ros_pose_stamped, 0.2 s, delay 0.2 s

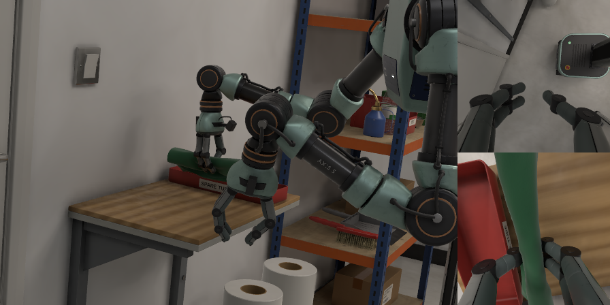R 507 -413 943, -9 5 -99, 54 84 -1, 0, tips 0 -12 143, 12 1 145, -12 1 145. L 382 209 958, 14 -21 -97, -99 0 -14, 26, tips 0 22 145, 12 -21 147, -12 -21 146. Base. Camera 319 1548 1355, 7 -98 -18, -99 -9 11
right_pose: {position: {x: 0.5070, y: -0.4125, z: 0.9431}, orientation: {x: -0.280, y: -0.959, z: -0.011, w: 0.049}}
right_gripper: {position: 0.0000}
right_thumb: {thumb_x: 0.0000, thumb_y: -0.0123, thumb_z: 0.1425}
right_index: {index_x: 0.0115, index_y: 0.0011, index_z: 0.1447}
right_middle: {middle_x: -0.0115, middle_y: 0.0014, middle_z: 0.1449}
left_pose: {position: {x: 0.3824, y: 0.2090, z: 0.9577}, orientation: {x: 0.698, y: -0.705, z: 0.125, w: 0.027}}
left_gripper: {position: 0.0260}
left_thumb: {thumb_x: 0.0000, thumb_y: 0.0222, thumb_z: 0.1454}
left_index: {index_x: 0.0115, index_y: -0.0207, index_z: 0.1465}
left_middle: {middle_x: -0.0115, middle_y: -0.0210, middle_z: 0.1465}
base: {forward: 0.0000, left: 0.0000, turn_left: 0.000}

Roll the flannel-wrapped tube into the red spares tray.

right_pose: {position: {x: 0.5062, y: -0.4113, z: 0.9431}, orientation: {x: -0.282, y: -0.958, z: -0.011, w: 0.049}}
right_thumb: {thumb_x: 0.0000, thumb_y: -0.0024, thumb_z: 0.1385}
right_index: {index_x: 0.0115, index_y: -0.0079, index_z: 0.1405}
right_middle: {middle_x: -0.0115, middle_y: -0.0080, middle_z: 0.1404}
left_pose: {position: {x: 0.3824, y: 0.2093, z: 0.9576}, orientation: {x: 0.698, y: -0.705, z: 0.125, w: 0.027}}
left_gripper: {position: 0.0259}
left_thumb: {thumb_x: 0.0000, thumb_y: 0.0217, thumb_z: 0.1454}
left_index: {index_x: 0.0115, index_y: -0.0208, index_z: 0.1465}
left_middle: {middle_x: -0.0115, middle_y: -0.0211, middle_z: 0.1464}
base: {forward: 0.0002, left: -0.0001, turn_left: 0.000}
